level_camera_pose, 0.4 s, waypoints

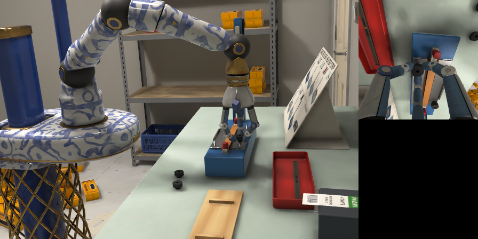R 142 396 1156, 0 100 0, -76 0 65, 20, tips 0 -19 145, 16 8 146, -16 8 145. Base. Camera 1367, -2 28 96, 100 7 0
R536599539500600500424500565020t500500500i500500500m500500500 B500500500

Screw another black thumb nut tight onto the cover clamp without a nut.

R536599539500600500424500565005t500512494i487490492m513491493
